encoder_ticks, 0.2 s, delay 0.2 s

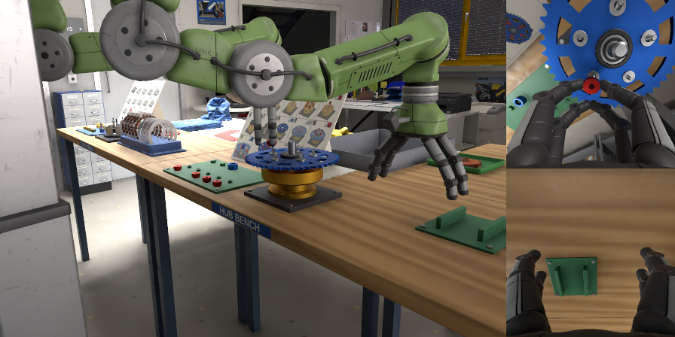R joints 28 -15 77 43 131 132 23, 459 -403 961, 0 -1 -100, 16 99 -1, 126, tips 19 -81 143, 18 80 143, -18 81 143, -18 -81 143. L joints -25 -7 88 20 44 -126 112, 500 6 994, 0 0 -100, -73 -68 0, 20, tips 18 19 146, 18 -17 147, -18 -6 146, -18 5 146. Torso joints 793. Base. Camera -272 -695 1183, 70 67 -25, 69 -72 -3
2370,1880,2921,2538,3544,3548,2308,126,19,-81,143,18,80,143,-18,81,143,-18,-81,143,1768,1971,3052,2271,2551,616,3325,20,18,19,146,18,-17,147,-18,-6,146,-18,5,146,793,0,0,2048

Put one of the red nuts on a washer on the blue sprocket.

2370,1880,2921,2537,3544,3549,2308,126,19,-81,143,18,81,142,-18,81,143,-18,-80,143,1762,1978,3045,2269,2548,624,3325,5,18,8,142,18,0,140,-18,9,138,-18,-8,138,793,0,0,2048
